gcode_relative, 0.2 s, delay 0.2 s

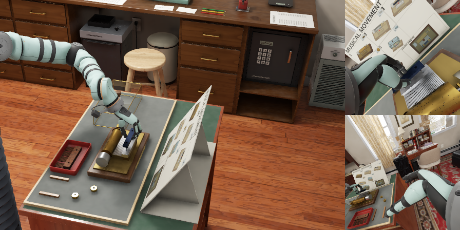R 411 -136 1079, -5 91 -41, 99 0 -10, 81, tips 13 -10 103, 18 89 104, 3 90 105. L 505 432 915, 1 0 -100, -91 -41 -1, 14, tips 13 -25 104, 18 -52 105, 3 -52 105. Base. Camera 1328 -485 1894, -46 67 -58, 80 59 4

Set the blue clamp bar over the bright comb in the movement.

T2 G91 G1 X-0.6 Y-0.4 Z-2.5 A0.0 B-0.1 C-0.6 S0.1
